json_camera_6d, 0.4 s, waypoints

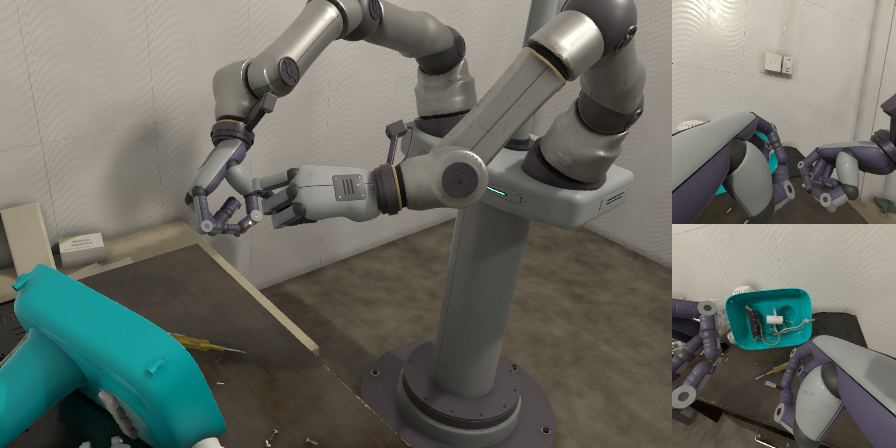R -137 23 926, 43 90 0, -78 37 -50, 0, tips 17 42 113, 23 56 114, 6 32 79, -11 28 71. L -90 -20 862, -72 30 62, 67 10 73, 0, tips 17 -40 113, 24 -59 115, 6 -32 85, -11 -28 76. Camera 1340, 5 -87 -49
{"right": {"position": [-0.137, 0.023, 0.926], "rotation": [0.449, -0.216, -0.867, -0.782, 0.374, -0.498], "gripper": 0.000, "thumb": [0.017, 0.042, 0.113], "index": [0.023, 0.056, 0.114], "middle": [0.006, 0.032, 0.079], "ring": [-0.011, 0.028, 0.071]}, "left": {"position": [-0.090, -0.020, 0.862], "rotation": [-0.162, -0.948, 0.273, 0.671, 0.097, 0.735], "gripper": 0.000, "thumb": [0.017, -0.040, 0.113], "index": [0.024, -0.059, 0.115], "middle": [0.006, -0.032, 0.085], "ring": [-0.011, -0.028, 0.076]}}

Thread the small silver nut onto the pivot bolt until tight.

{"right": {"position": [-0.137, 0.023, 0.927], "rotation": [0.448, -0.217, -0.867, -0.783, 0.374, -0.498], "gripper": 0.000, "thumb": [0.018, 0.050, 0.108], "index": [0.023, 0.051, 0.111], "middle": [0.005, 0.032, 0.079], "ring": [-0.011, 0.028, 0.070]}, "left": {"position": [-0.109, -0.009, 0.885], "rotation": [-0.147, -0.955, 0.260, 0.665, 0.099, 0.740], "gripper": 0.000, "thumb": [0.017, -0.042, 0.112], "index": [0.024, -0.055, 0.112], "middle": [0.005, -0.032, 0.086], "ring": [-0.011, -0.028, 0.075]}}
